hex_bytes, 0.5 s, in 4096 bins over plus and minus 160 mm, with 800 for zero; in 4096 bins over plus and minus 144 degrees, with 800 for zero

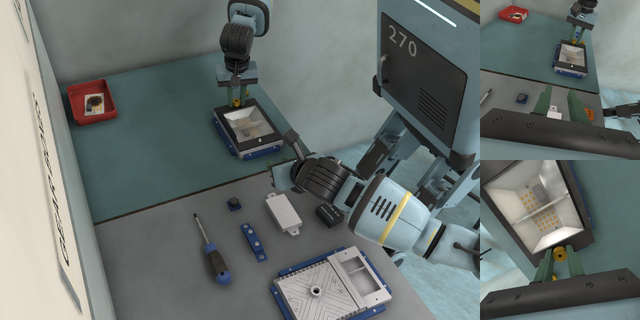R 8 822 1020, 0 100 0, -99 0 -17, 24. L 104 740 696, -34 57 75, 92 1 40, 30. Base. Camera 873, 2 72 69, 100 -2 0

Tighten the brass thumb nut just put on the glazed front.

8007FF8037FC7FF56BAE1800800800800800800B90800800800
